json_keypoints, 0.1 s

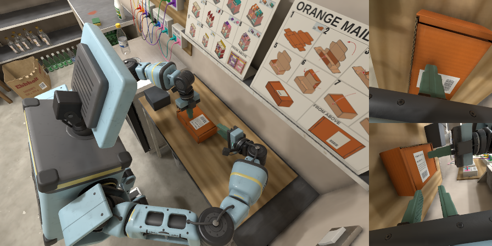R 607 -179 1016, 1 94 -35, 0 35 94, 30. L 556 -12 972, 1 -24 -97, 100 1 1, 0. Base. Camera 235 -457 1713, 30 47 -83, 83 -55 -1
{"right": {"points": [606.0, -291.3, 1057.6, 607.1, -187.3, 992.9, 607.0, -170.2, 1039.4]}, "left": {"points": [555.2, 17.3, 1088.4, 566.2, -11.4, 972.0, 546.2, -11.6, 971.8]}, "base": [0.0, 0.0, 0.000]}

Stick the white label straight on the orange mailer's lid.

{"right": {"points": [606.0, -291.3, 1057.5, 607.1, -187.3, 992.8, 607.0, -170.2, 1039.3]}, "left": {"points": [555.3, 17.4, 1092.4, 573.7, -11.3, 976.0, 538.7, -11.7, 975.8]}}
